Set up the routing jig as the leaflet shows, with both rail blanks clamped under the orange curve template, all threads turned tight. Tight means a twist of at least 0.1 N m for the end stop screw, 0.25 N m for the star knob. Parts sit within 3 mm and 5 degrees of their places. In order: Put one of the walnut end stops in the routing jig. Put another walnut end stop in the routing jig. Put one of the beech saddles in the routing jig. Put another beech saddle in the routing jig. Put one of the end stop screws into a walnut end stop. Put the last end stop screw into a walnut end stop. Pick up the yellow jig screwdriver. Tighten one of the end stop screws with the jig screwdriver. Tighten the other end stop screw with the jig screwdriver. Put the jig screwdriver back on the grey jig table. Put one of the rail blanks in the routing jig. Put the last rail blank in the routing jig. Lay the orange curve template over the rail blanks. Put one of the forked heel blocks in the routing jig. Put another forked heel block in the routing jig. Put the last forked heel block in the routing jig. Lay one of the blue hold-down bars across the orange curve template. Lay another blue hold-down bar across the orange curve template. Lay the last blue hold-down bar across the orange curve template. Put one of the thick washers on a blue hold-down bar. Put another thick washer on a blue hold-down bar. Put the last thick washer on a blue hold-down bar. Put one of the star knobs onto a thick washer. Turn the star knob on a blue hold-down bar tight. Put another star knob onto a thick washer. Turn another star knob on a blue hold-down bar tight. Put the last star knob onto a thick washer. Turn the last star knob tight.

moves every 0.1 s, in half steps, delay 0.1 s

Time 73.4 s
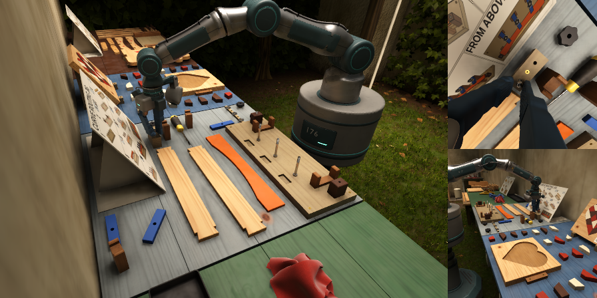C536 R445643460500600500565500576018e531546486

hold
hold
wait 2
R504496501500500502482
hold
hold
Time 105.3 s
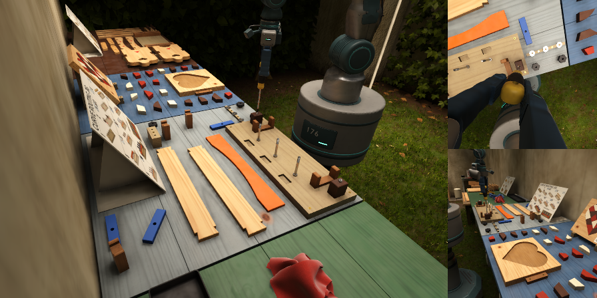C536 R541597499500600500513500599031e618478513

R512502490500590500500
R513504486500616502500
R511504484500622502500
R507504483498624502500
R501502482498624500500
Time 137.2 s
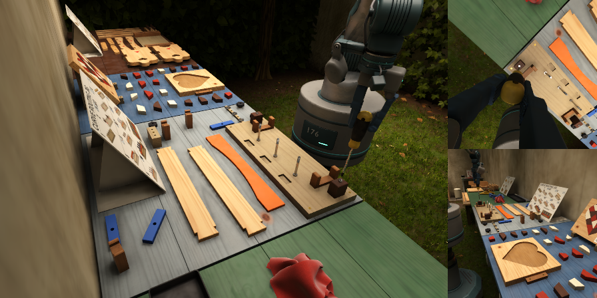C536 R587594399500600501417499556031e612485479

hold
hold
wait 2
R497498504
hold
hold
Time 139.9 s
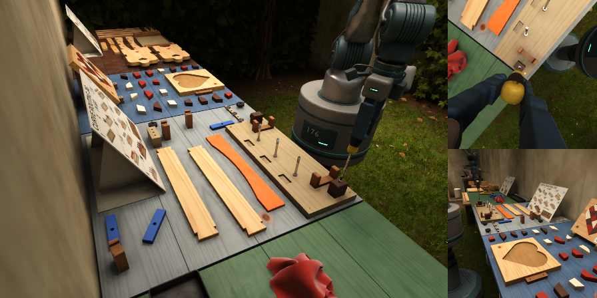C536 R593598397499600501574500568031e614486476

R498500487498624498500
R494500489496622499500
R492500490496622499500
R487502492498624500500
R485502495498624500500
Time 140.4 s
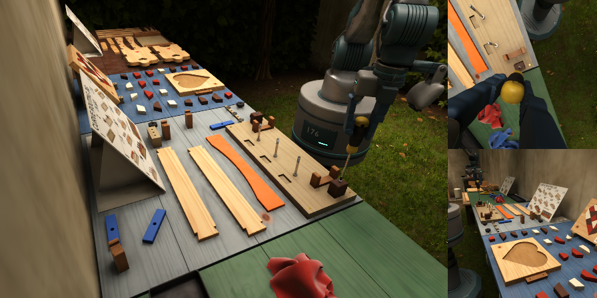C536 R592598393499600501595501468031e613487473

R484502499498624500500
R483502503498622502500
R485502505498622502500
R484502509498622502500
R488502512498624502500
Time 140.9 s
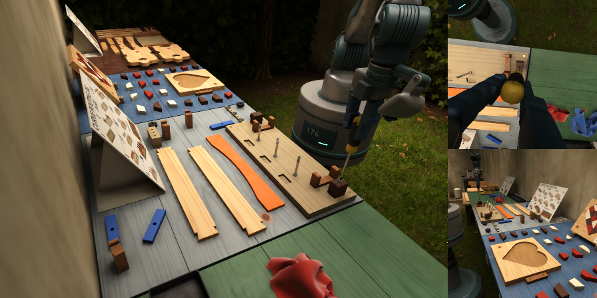C536 R588598392500600501517500401031e611488472

R492502513500616500500
R496502509500576500500
R499502506500532500500
hold
hold
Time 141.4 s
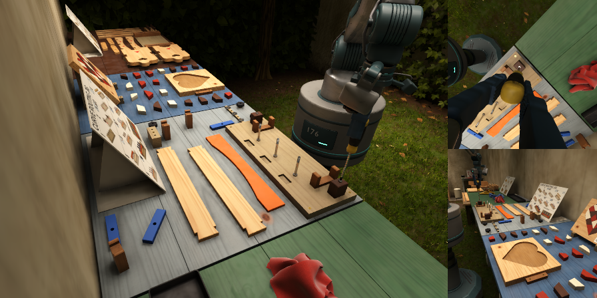C536 R586598393500600500444500417031e610488473

R501494504
R502488502500492500500
R504486499500452500500
R509490496500408498500
R513494494500382498500
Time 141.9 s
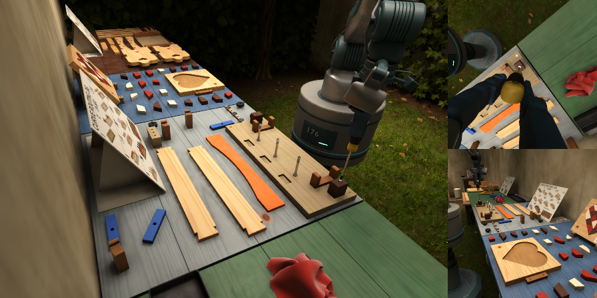C536 R586597393500600500454500411031e611487474

R515496495500378498500
R516496499500378500500
R516498503500378500500
R515498507500378500500
R514496511500378498500
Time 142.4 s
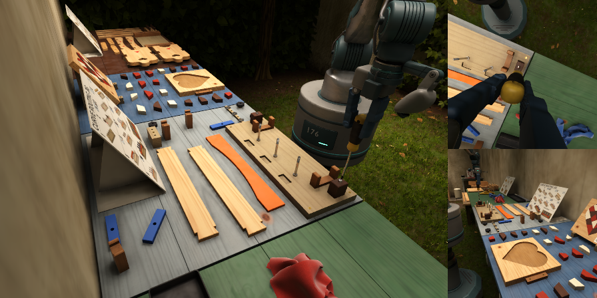C536 R590596392500600500562500422031e612487473

R512496512502378498500
R510496514502378498500
R507498518500378500500
R505496519500378500500
R502496521500378500500
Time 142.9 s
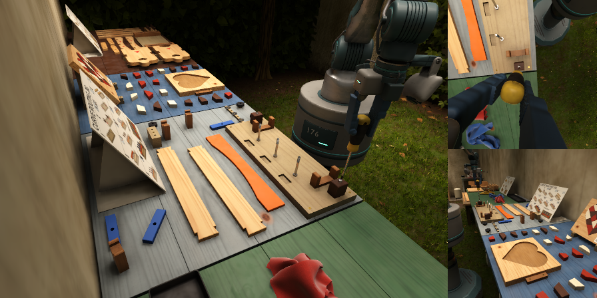C536 R593596395500600500599500517031e613486475

R497496518502378500500
R493498517502378500500
R491496517502378500500
R489496514502378500500
R486496512502376500500
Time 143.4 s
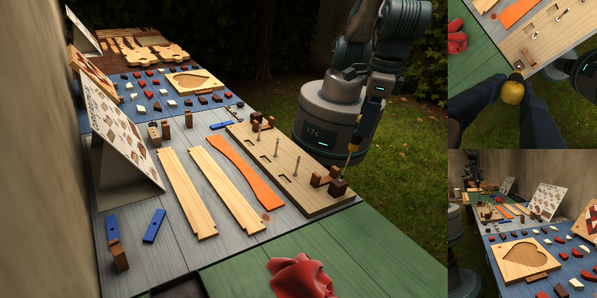C536 R592596398500600500533500594031e613485478

R484498509500376500500
R483498505500378500500
R484498501500378500500
R486498499502386500500
R490498498500424500500
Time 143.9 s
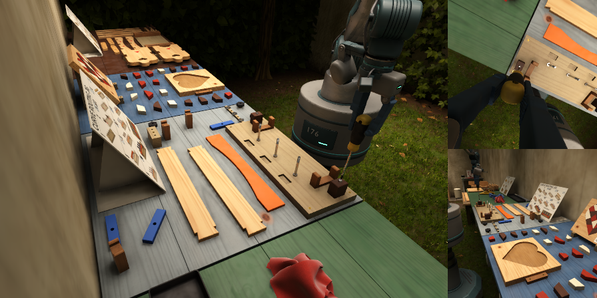C536 R588596399500600500441500581031e612485479

R496496501
hold
R501496504500500500500
hold
hold
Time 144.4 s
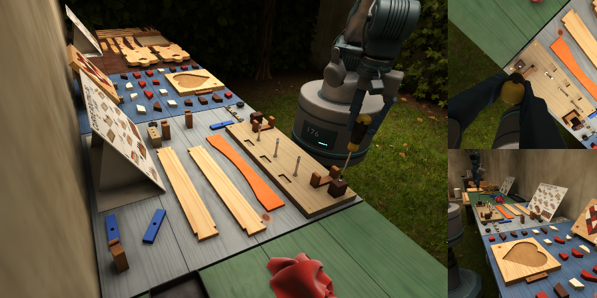C536 R587596399500600501417500556031e612485478

R500500502
R500502502
R500506502
R502508502500508500500
R507506505498546500500
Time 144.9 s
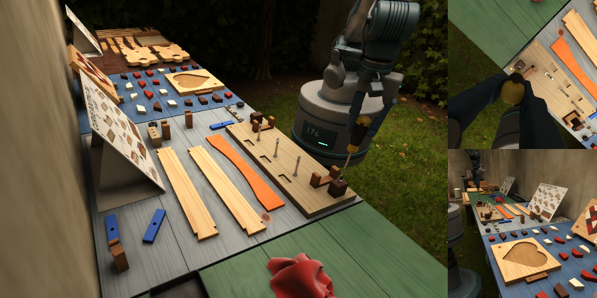C536 R587598399500600500418500557031e612486477

R513502508500590500500
R517502507500616500500
R518502503500622498500
R518502499498624498500
R517502495498624498500
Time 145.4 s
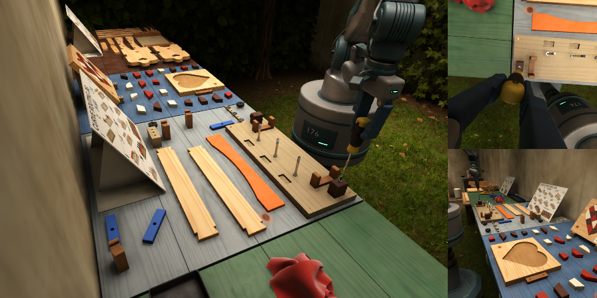C536 R590598399499600500486500599031e613485478

R514502492498624498500
R512502490498624498500
R508502487498624498500
R505502487498622498500
R501502486498622498500
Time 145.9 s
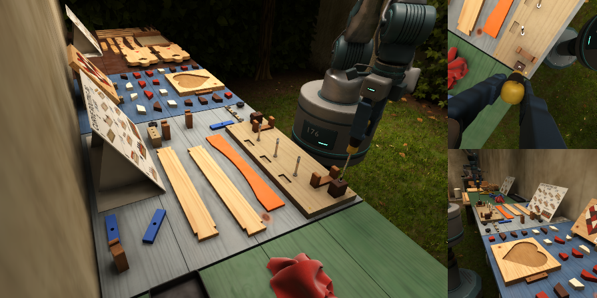C536 R593598396499600501581500559031e614486476

R498502487496624499500
R494502489496624499500
R492502490496624499500
R487502492498624500500
R487502493498624500500
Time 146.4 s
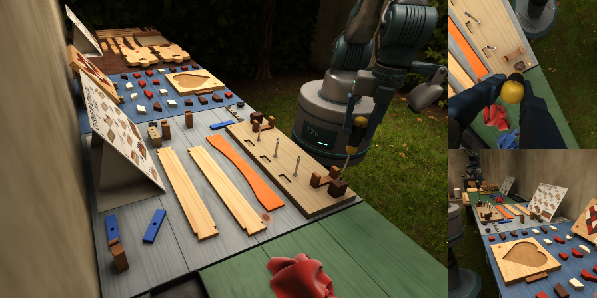C536 R592598393500600501595501468031e612487473

R484502497498624502500
R483502503498624502500
R484502507498624502500
R484502509498624502500
R488502512498624502500
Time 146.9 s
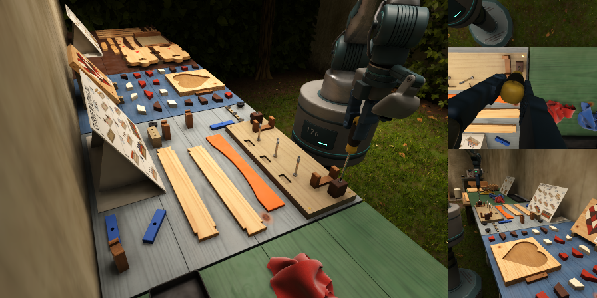C536 R588598392500600501506501400031e611488472

R492502513500616502500
R496502509500576502500
R499502506500532500500
hold
hold
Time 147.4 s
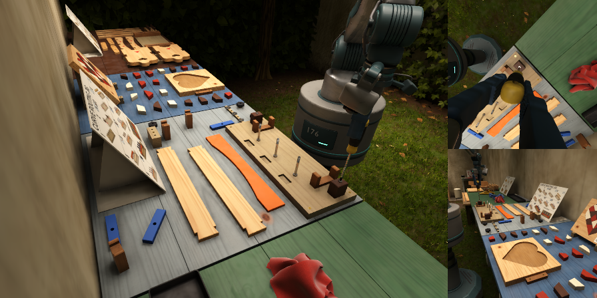C536 R586598393500600500444500417031e610488473

hold
R502496502
R502490502500492500500
R504488499500452500500
R509490496500408498500
R513494494500384498500
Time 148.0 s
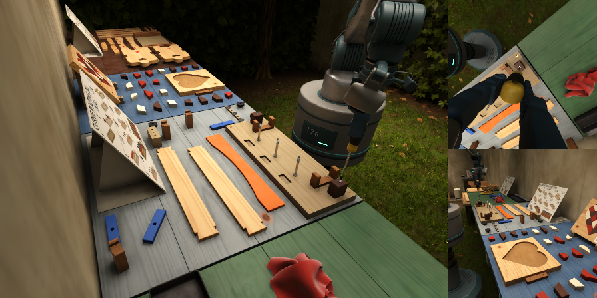C536 R586597393500600500462500407031e611487473

R515496495500380498500
R516496499500378500500
R516496503500378500500
R515496507500378498500
R512498510500378498500
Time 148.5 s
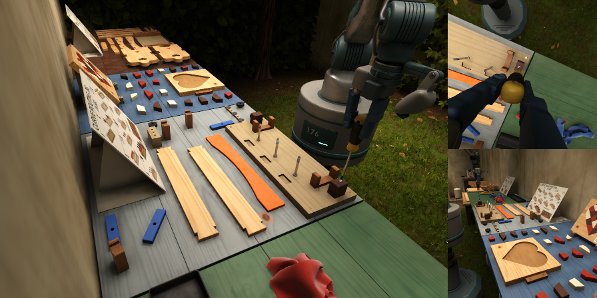C536 R590597392500600500562500422031e612487473

R512498512500378498500
R512496514500378500500
R509496518502378500500
R505496519502378500500
R501498518502378498500
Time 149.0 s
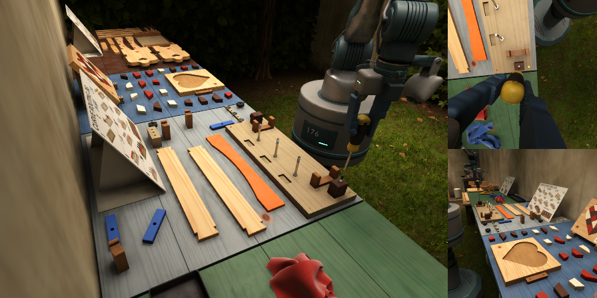C536 R593597394500600500600500506031e613486475

R497496518500378498500
R492498519500376500500
R491496517500376500500
R489496514502378500500
R486496510502378500500
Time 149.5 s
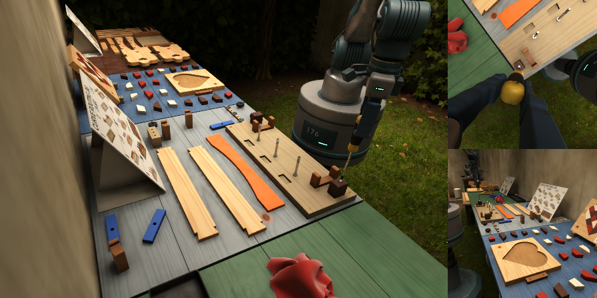C536 R592597398500600500542500591031e613485478

R484498507500378500500
R483498505500378500500
R485498503500378500500
R486496499500384500500
R490496498500424502500
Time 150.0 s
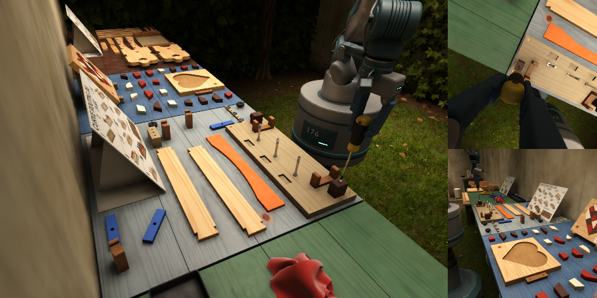C536 R588597399500600501433500574031e612485478

hold
hold
R501496504498500500500
R499496504500498498500
hold
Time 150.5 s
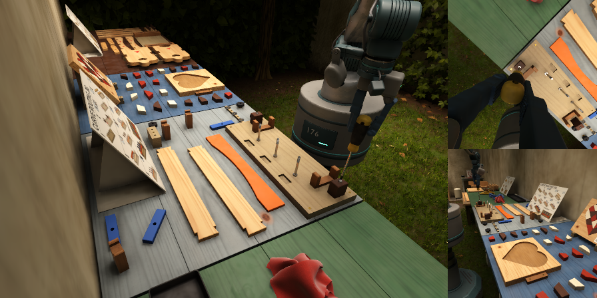C536 R587597399499600500418499557031e612485478

R500498502
hold
hold
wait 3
R502498502
R500500502
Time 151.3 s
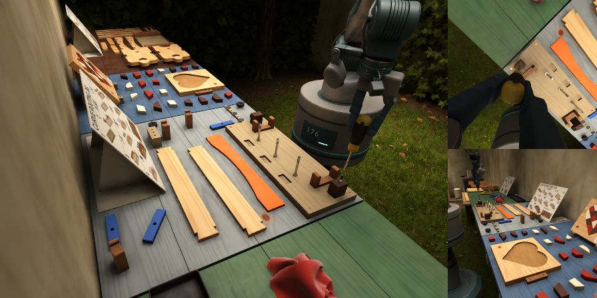C536 R587597399500600501417500556031e612486478

R499506504
R499510504498508500500
R507506505498548500500
R513502508500590500500
R517502505500616500500
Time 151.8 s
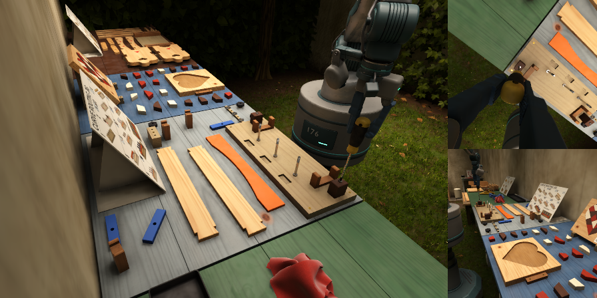C536 R588598399500600500431500572031e612486478

R518502503500622500500
R518502499500624498500
R517502495498624498500
R514502492498624498500
R512502490498622498500
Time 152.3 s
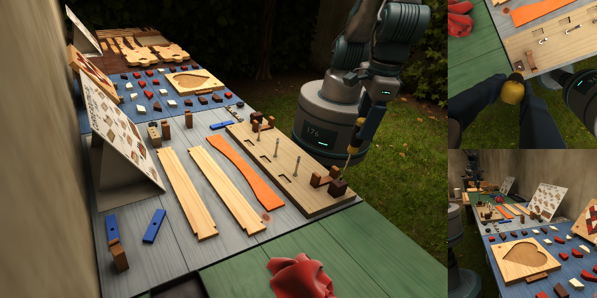C536 R592598398499600500529500596031e613485477

R508502487498622498500
R505502487498624498500
R501502486496624497500
R498502487496624499500
R494502487496624499500
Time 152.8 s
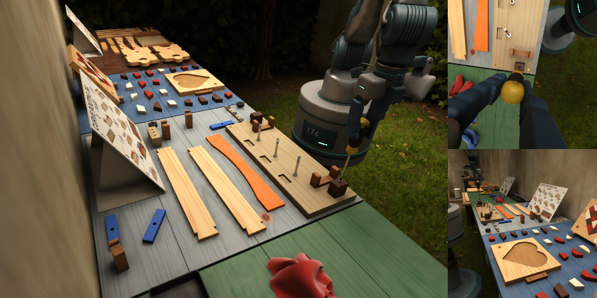C536 R593598394499600501598500521031e613487474

R492502488498624500500
R487502492496624499500
R487502495496622499500
R484502499496622501500
R484502501498624502500
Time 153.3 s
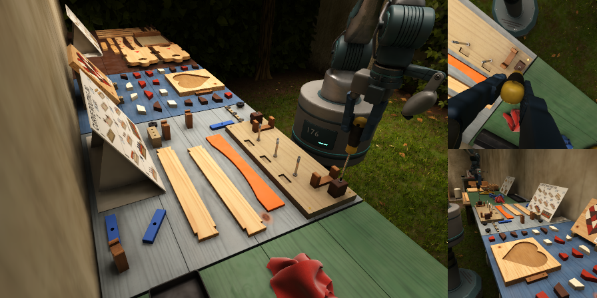C536 R590598392500600501565501424031e612488472

R483502505498624502500
R484502509498624502500
R488502512498624502500
R492502513500616502500
R496502509500576502500
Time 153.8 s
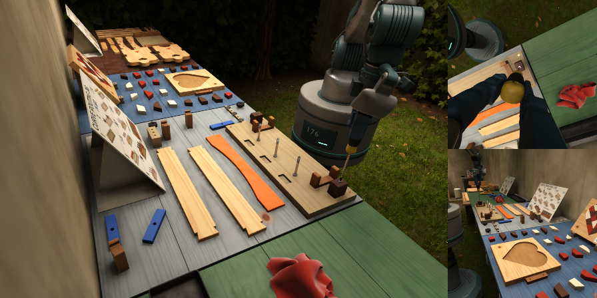C536 R586598393500600500465500406031e610488472

R499502506500532500500
hold
hold
hold
R502496502
R502490502500492500500
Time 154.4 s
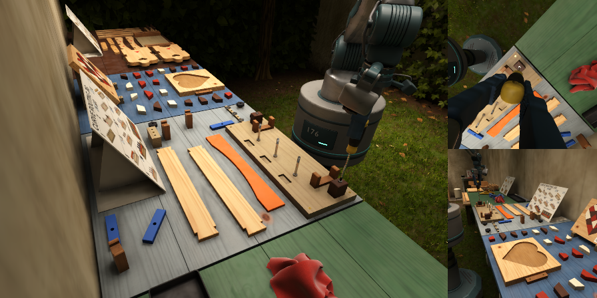C536 R586598393500600501444500417031e610488473

R504486499500452500500
R509488496500408500500
R514494492500384498500
R515498495500380498500
R514498499500378498500
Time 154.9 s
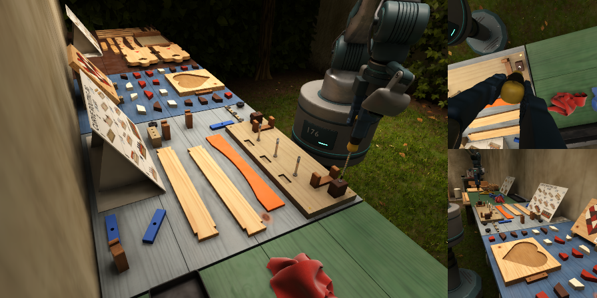C536 R588597392500600501503501400031e611488473

R516496503500378500500
R515496507500378500500
R514496511500378498500
R512498512500378498500
R510496514502378498500
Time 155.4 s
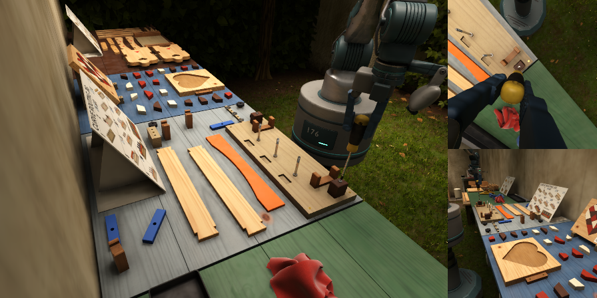C536 R592597393500600500589500455031e612487474

R509496516502378500500
R505496519502378500500
R501498518500378500500
R496496520500378498500
R495496517502378498500
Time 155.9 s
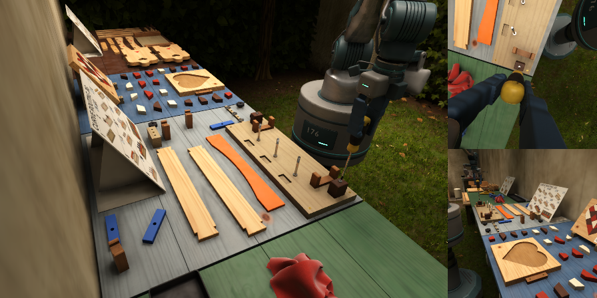C536 R593597396500600500583500556031e613486476

R493496517502378500500
R489498514500376500500
R486498512500376500500
R484496509500378500500
R483498505500378500500
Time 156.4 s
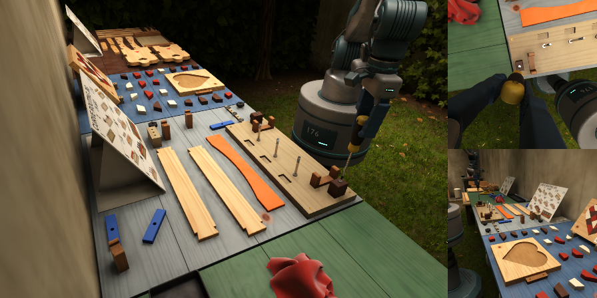C536 R590597399500600501490499599031e613485478

R484496501500378500500
R486498499500386500500
R492496499500426502500
R496496501500468502500
R500496502
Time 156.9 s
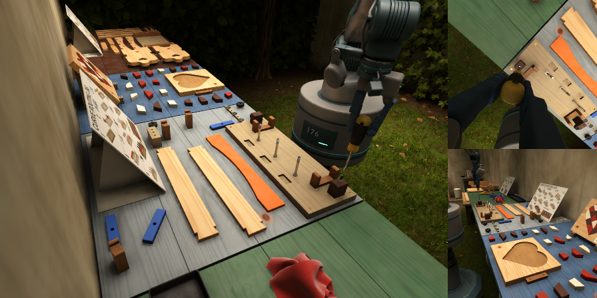C536 R587597399500600501418499557031e612486478

hold
hold
R499500504
R501502504
R501508504
R501510504500508500500
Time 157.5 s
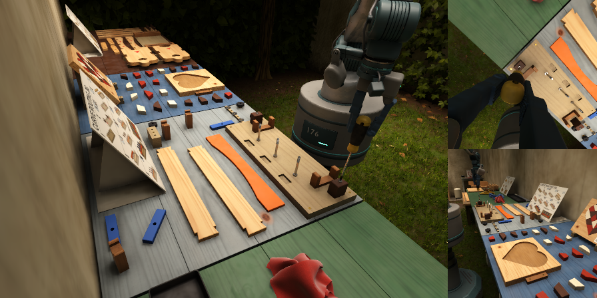C536 R587597399499600501418499557031e612486478

R505506507498546500500
R513504508500590498500
R517504507500616498500
R520504504500622498500
R518504499500624498500
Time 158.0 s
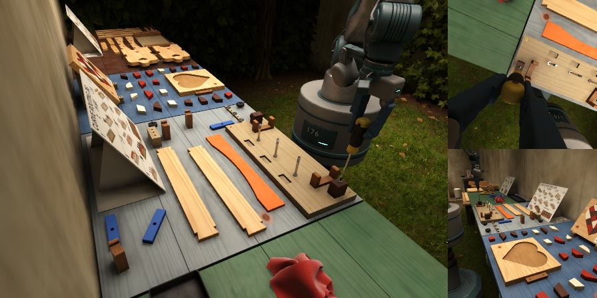C536 R589598399499600500447500585031e612485478

R517504495500624498500
R514504492498624498500
R512504490498624498500
R508504489498624498500
R505504487498624498500
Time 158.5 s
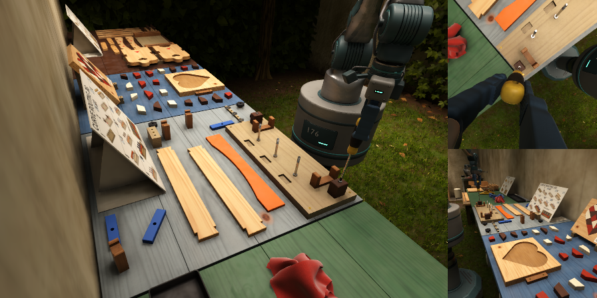C536 R593598397499600501558500582031e613486477

R501502486496624497500
R498504487496624499500
R494504489496624499500
R492504490496624499500
R487504492496624499500
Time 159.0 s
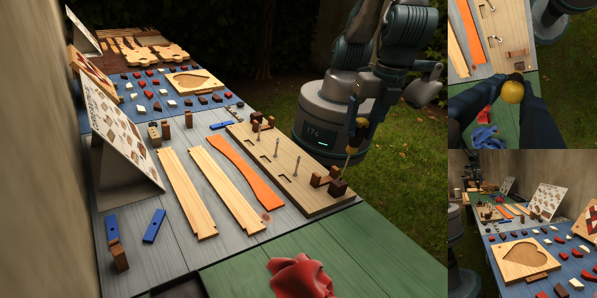C536 R592598393499600501599501489031e613487473

R487504495498624500500
R484504499498624500500
R483504503498624502500
R484504507498624502500
R486504510498624502500
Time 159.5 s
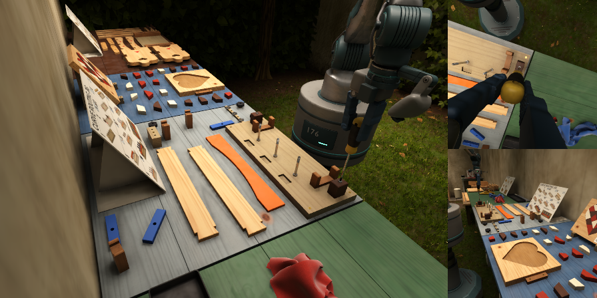C536 R589598392500600501538501407031e611488472

R488504512500624502500
R492504513500616502500
R496504511500576500500
R499504508500532500500
R501504504500506500500
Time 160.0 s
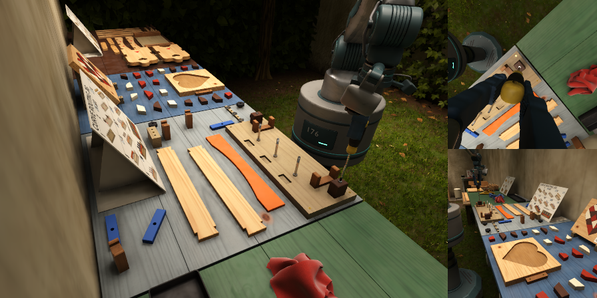C536 R586598393500600500446500416031e610488473

hold
hold
R501498504
R502492502500492500500
R504488499500452500500
